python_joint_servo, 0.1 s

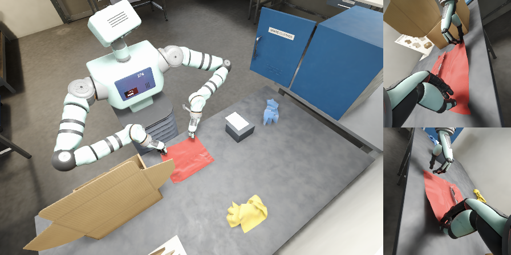R joints 70 50 -94 134 43 -70 92, 325 -46 43, 0 0 -100, 71 70 0, 0, tips 13 36 103, 18 47 104, 3 48 104. L joints 30 66 -55 137 53 -63 50, 329 153 39, 0 -1 -100, -70 72 -1, 8, tips 12 -29 104, 18 -49 105, 4 -50 105. Torso joints 295. Base. Camera 884 -138 925, -54 28 -79, 54 84 -7
right.servo_j([1.220, 0.867, -1.635, 2.332, 0.746, -1.221, 1.609])
right.gripper.move(0.000)
right.move_thumb(0.013, 0.036, 0.103)
right.move_index(0.018, 0.047, 0.104)
right.move_middle(0.003, 0.048, 0.104)
left.servo_j([0.530, 1.158, -0.960, 2.387, 0.931, -1.093, 0.873])
left.gripper.move(0.008)
left.move_thumb(0.012, -0.029, 0.104)
left.move_index(0.018, -0.049, 0.105)
left.move_middle(0.004, -0.050, 0.105)
torso.move(0.295)
base.move(0.000, 0.000, 0.000)

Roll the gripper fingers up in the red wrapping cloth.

right.move_thumb(0.013, 0.037, 0.102)
right.move_index(0.018, 0.046, 0.104)
right.move_middle(0.003, 0.047, 0.104)
left.servo_j([0.530, 1.152, -0.963, 2.382, 0.926, -1.095, 0.873])
left.gripper.move(0.015)
left.move_thumb(0.012, -0.027, 0.104)
left.move_index(0.018, -0.051, 0.105)
left.move_middle(0.004, -0.052, 0.105)
